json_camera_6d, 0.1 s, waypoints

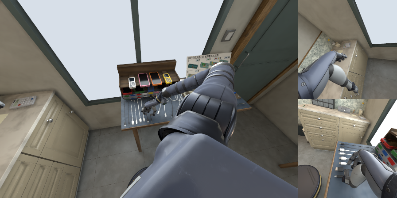R -3 123 755, -10 90 43, -99 -14 6, 7, tips 18 31 106, 18 64 108, 6 43 75, -10 40 66, -21 39 59. L -479 -12 317, 0 65 76, 79 46 -39, 96, tips 15 12 123, 21 -106 124, 4 -106 125, -13 -107 122, -28 -104 102. Base. Head -53 50. Camera 689, 0 -65 -76
{"right": {"position": [-0.003, 0.123, 0.755], "rotation": [-0.108, 0.415, -0.903, -0.989, -0.136, 0.055], "gripper": 0.007, "thumb": [0.018, 0.031, 0.106], "index": [0.018, 0.064, 0.108], "middle": [0.006, 0.043, 0.075], "ring": [-0.010, 0.040, 0.066], "little": [-0.021, 0.039, 0.059]}, "left": {"position": [-0.479, -0.012, 0.317], "rotation": [0.608, -0.606, 0.513, 0.794, 0.463, -0.393], "gripper": 0.096, "thumb": [0.015, 0.012, 0.123], "index": [0.021, -0.106, 0.124], "middle": [0.004, -0.106, 0.125], "ring": [-0.013, -0.107, 0.122], "little": [-0.028, -0.104, 0.102]}, "base": [0.000, 0.000, 0.000], "head": [-0.917, 0.868]}

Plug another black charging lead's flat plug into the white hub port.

{"right": {"position": [-0.004, 0.140, 0.756], "rotation": [0.134, 0.412, -0.901, -0.991, 0.075, -0.113], "gripper": 0.008, "thumb": [0.018, 0.031, 0.106], "index": [0.018, 0.064, 0.108], "middle": [0.006, 0.044, 0.075], "ring": [-0.010, 0.040, 0.065], "little": [-0.022, 0.039, 0.059]}, "left": {"position": [-0.480, -0.012, 0.318], "rotation": [0.608, -0.606, 0.513, 0.794, 0.463, -0.393], "gripper": 0.096, "thumb": [0.015, 0.012, 0.123], "index": [0.021, -0.106, 0.124], "middle": [0.004, -0.106, 0.125], "ring": [-0.013, -0.107, 0.122], "little": [-0.028, -0.104, 0.102]}, "base": [0.000, 0.000, 0.000], "head": [-0.911, 0.867]}
